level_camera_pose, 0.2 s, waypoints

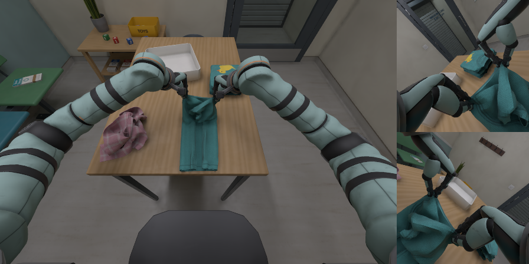R 64 393 406, -18 98 6, -29 -11 95, 0, tips 15 26 104, 18 38 104, 3 36 104. L -51 391 417, 17 98 7, -30 12 -95, 0, tips 14 -29 104, 18 -40 105, 3 -37 105. Base. Head 0 48. Camera 1317, 0 84 54, 100 0 0
R516598351482598506471489595000t500500500i500500500m500500500 L487598354517598507470512405000t500500500i500500500m500500500 B500500500 E500500

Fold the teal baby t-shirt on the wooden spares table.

R516596347483598508470487594000t503535482i496478486m502491494 L487596350517598508469513406000t504464480i496524486m502511492
